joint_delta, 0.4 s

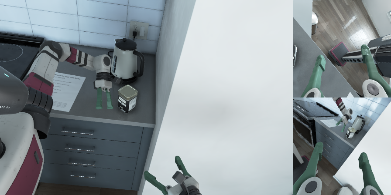R joints 73 2 25 -96 105 -95, 486 90 1153, -47 82 -33, 86 51 6, 100. L joints -43 91 75 -26 79 -71, 245 458 1012, 18 -73 -66, -35 -67 65, 100. Torso joints 805. Camera 357 -281 1807, 7 72 -69, 99 3 13

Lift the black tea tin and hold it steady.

R443497567561490571500 L474394377560539290500
